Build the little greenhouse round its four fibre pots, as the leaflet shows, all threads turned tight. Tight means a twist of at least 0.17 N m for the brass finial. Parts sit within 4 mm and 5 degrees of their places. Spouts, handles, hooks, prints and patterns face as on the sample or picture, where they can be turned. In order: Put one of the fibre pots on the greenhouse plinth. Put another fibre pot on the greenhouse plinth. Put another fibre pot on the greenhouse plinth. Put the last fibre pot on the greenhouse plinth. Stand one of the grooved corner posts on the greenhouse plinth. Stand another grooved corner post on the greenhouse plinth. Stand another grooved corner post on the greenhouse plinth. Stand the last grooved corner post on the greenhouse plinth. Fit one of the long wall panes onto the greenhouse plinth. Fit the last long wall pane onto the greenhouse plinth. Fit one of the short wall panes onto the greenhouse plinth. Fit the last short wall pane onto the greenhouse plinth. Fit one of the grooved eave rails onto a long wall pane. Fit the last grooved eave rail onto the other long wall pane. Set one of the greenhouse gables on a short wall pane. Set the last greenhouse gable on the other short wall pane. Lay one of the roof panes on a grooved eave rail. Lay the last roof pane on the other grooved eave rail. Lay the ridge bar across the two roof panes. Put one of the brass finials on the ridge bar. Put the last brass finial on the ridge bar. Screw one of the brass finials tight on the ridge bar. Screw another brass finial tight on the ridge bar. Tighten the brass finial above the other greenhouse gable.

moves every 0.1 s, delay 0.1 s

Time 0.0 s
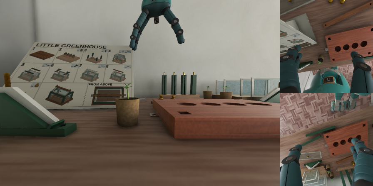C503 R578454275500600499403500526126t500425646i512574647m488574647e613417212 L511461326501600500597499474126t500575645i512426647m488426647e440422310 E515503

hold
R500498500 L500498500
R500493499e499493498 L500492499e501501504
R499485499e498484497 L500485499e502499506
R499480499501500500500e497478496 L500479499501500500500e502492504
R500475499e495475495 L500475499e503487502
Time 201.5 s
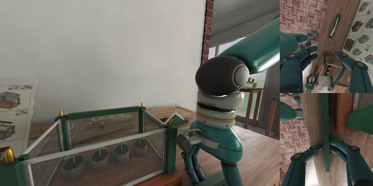C508 R535556292500600499463501593017t500482646i512515647m488517647e599459301 L421481251500600500440500580045t500532646i512469647m488469647e378440192 E478508

Rt500506500i500495500m500494500
Rt500500499i500500499m500494500
Rt500512495i500490496m500491496
Rt500524487i500481491m500483491
Rt500533481i500475488m500477487
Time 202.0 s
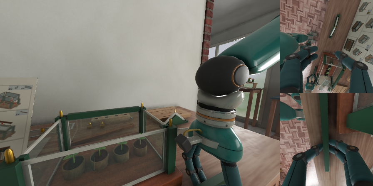C508 R535556292500600499463501593011t500484646i512513647m488512647e599459301 L421481251500600500440500580045t500532646i512469647m488469647e378440192 E478508

hold
Rt500530482i500475488
Rm500476488
hold
hold
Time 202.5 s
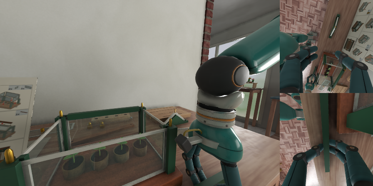C508 R535556292500600499463501593008t500487645i512512646m488512646e599459301 L421481251500600500440500580045t500532646i512469647m488469647e378440192 E478508

R500494500
R500486500
R498472500
R497459499
R496447499
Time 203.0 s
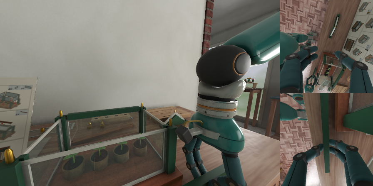C508 R534547292500600499463501593008t500487645i512512646m488512646e602453297 L421481251500600500440500580045t500532646i512469647m488469647e378440192 E478508

R494442499e507473486
R490440498e501472488
R485442498e495474492
R475451497500500501500e482478500
R463461497e469479508
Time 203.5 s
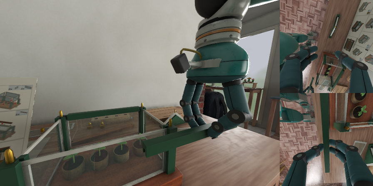C508 R530519292500600500463501593008t500487645i512512647m488512646e603442292 L421482251500600500440500580045t500532646i512469647m488469647e378440192 E478508

R452472497501500500500
R444479496502500501500
R444489495501499501500
R448494496501499501500
R460506497e457497506
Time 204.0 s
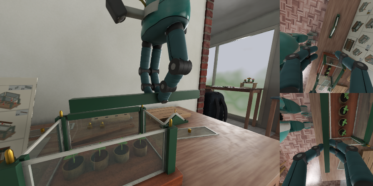C508 R502504289499600502462498592008t500487645i512512647m488512646e572432300 L421482251500600500440500580045t500532646i512469647m488469647e378440192 E478508

R473518498501500501500
R486526499
R496528500
R500523501
R500514501
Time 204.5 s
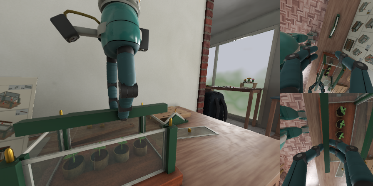C508 R491514288499600502462497592008t500487645i512512647m488512646e563435302 L421481251500600500440500580045t500532646i512469647m488469647e378440192 E478508

R500507500
hold
hold
R501502500
R501504501501499501500
